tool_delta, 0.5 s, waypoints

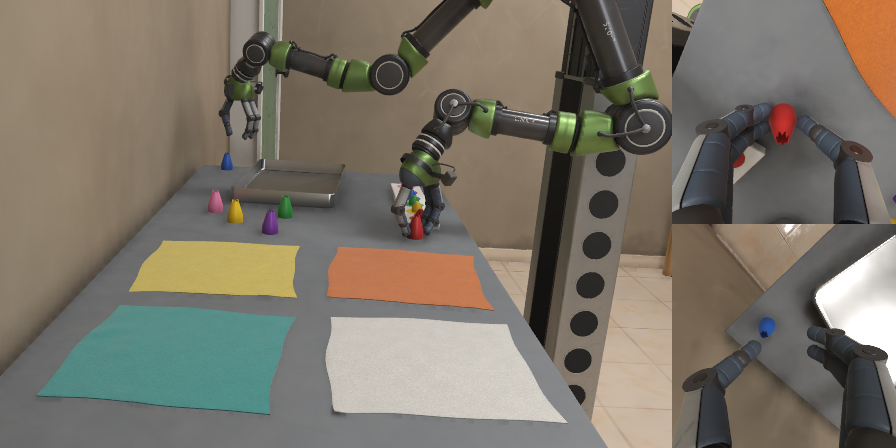R -252 289 1842, 0 100 -1, 82 -1 -57, 50, tips 0 -34 145, 12 33 146, -12 33 146. L 177 374 1287, 0 100 1, -82 0 -58, 28, tips 0 23 146, 12 -22 147, -12 -22 147. Base. Camera 397, 1 28 96, 100 -5 0

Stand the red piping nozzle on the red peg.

R500500500500500501500t500500500i500499500m500499500 L500500500501500499493t500496499i500504498m500504498 B500500500
